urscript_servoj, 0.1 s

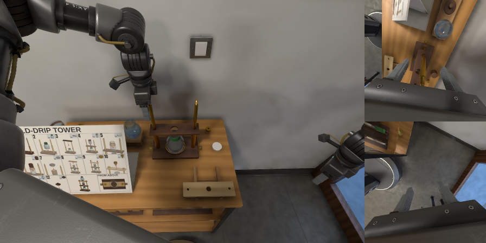R joints 90 37 -121 81 -60 4 -102, 562 -358 123, 0 0 -100, 84 -54 0, 62. L joints 114 40 -124 108 -67 12 91, 507 315 280, 0 0 -100, 90 44 0, 80. Torso joints 834. Base. Head 21 49. Camera 123 28 746, 61 23 -76, 36 -93 0
servoj([1.5710, 0.6488, -2.1065, 1.4191, -1.0400, 0.0742, -1.7767]) # right
rq_move(111) # right
servoj([1.9873, 0.6934, -2.1697, 1.8854, -1.1648, 0.2012, 1.5900]) # left
rq_move(69) # left
set_torso([0.834])
set_base([0.000, 0.000, 0.0000])
set_head([0.3683, 0.8619])

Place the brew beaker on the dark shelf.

servoj([1.5703, 0.6479, -2.1067, 1.4181, -1.0398, 0.0737, -1.7767]) # right
servoj([2.0046, 0.8104, -2.2174, 1.8647, -1.1796, 0.1885, 1.4120]) # left
set_base([0.000, 0.000, 0.0001])
